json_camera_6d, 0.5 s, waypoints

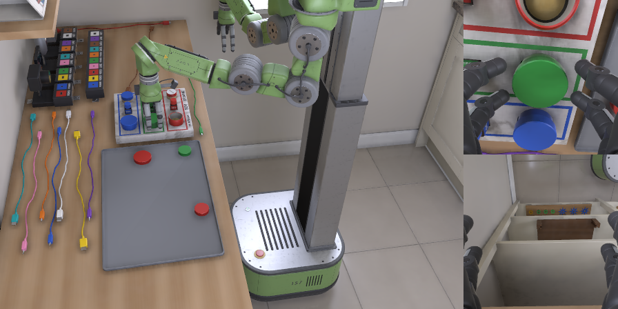R -27 -489 2311, -3 75 66, 17 65 -74, 126, tips 18 -74 147, 18 74 147, -18 74 147, -18 -74 147. L -263 -121 1794, -3 75 66, 24 64 -73, 65, tips 19 40 146, 18 -41 146, -18 -42 146, -18 41 146. Base. Camera 1157, 3 -75 -66
{"right": {"position": [-0.027, -0.489, 2.311], "rotation": [0.984, -0.096, 0.147, 0.174, 0.654, -0.737], "gripper": 0.126, "thumb": [0.018, -0.074, 0.147], "index": [0.018, 0.074, 0.147], "middle": [-0.018, 0.074, 0.147], "ring": [-0.018, -0.074, 0.147]}, "left": {"position": [-0.263, -0.121, 1.794], "rotation": [0.970, -0.141, 0.198, 0.242, 0.644, -0.726], "gripper": 0.065, "thumb": [0.019, 0.040, 0.146], "index": [0.018, -0.041, 0.146], "middle": [-0.018, -0.042, 0.146], "ring": [-0.018, 0.041, 0.146]}, "base": [0.000, 0.000, 0.000]}

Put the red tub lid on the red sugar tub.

{"right": {"position": [-0.027, -0.489, 2.311], "rotation": [0.984, -0.096, 0.147, 0.174, 0.654, -0.736], "gripper": 0.126, "thumb": [0.018, -0.074, 0.147], "index": [0.018, 0.074, 0.147], "middle": [-0.018, 0.074, 0.147], "ring": [-0.018, -0.074, 0.147]}, "left": {"position": [-0.263, -0.128, 1.786], "rotation": [0.956, -0.175, 0.235, 0.292, 0.635, -0.715], "gripper": 0.070, "thumb": [0.019, 0.042, 0.146], "index": [0.018, -0.044, 0.146], "middle": [-0.018, -0.044, 0.146], "ring": [-0.018, 0.044, 0.146]}, "base": [0.000, 0.000, 0.000]}
